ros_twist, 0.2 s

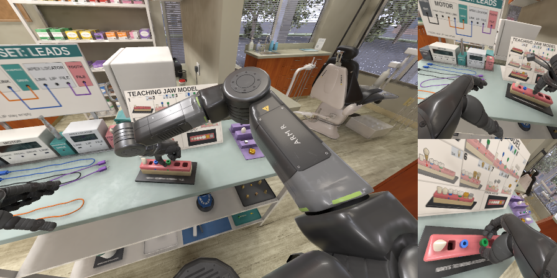R 479 -10 78, 0 0 -100, 60 -80 0, 24, tips 15 27 124, 23 66 126, 7 66 126, -10 39 65, -21 39 59. L 356 267 172, 18 -68 -71, -97 -26 0, 96, tips 15 12 123, 21 -106 124, 4 -106 125, -13 -107 122, -28 -104 102. Base. Head -21 39. Camera 91 -27 512, 70 -27 -66, -35 -94 2

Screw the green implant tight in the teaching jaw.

right_twist: {linear: {x: -0.001, y: 0.000, z: -0.001}, angular: {x: 0.02, y: 0.03, z: 2.08}}
right_gripper: {position: 0.023}
right_thumb: {thumb_x: 0.000, thumb_y: 0.000, thumb_z: 0.000}
right_index: {index_x: 0.000, index_y: 0.000, index_z: 0.000}
right_middle: {middle_x: 0.000, middle_y: 0.000, middle_z: 0.000}
right_ring: {ring_x: 0.000, ring_y: 0.006, ring_z: 0.000}
right_little: {little_x: 0.000, little_y: 0.000, little_z: 0.000}
left_twist: {linear: {x: 0.000, y: 0.000, z: 0.000}, angular: {x: 0.00, y: 0.00, z: 0.00}}
left_gripper: {position: 0.096}
left_thumb: {thumb_x: 0.000, thumb_y: 0.000, thumb_z: 0.000}
left_index: {index_x: 0.000, index_y: 0.000, index_z: 0.000}
left_middle: {middle_x: 0.000, middle_y: 0.000, middle_z: 0.000}
left_ring: {ring_x: 0.000, ring_y: 0.000, ring_z: 0.000}
left_little: {little_x: 0.000, little_y: 0.000, little_z: 0.000}
cmd_vel: {linear: {x: 0.000, y: 0.000}, angular: {z: 0.00}}
head: {pan: 0.00, tilt: 0.00}
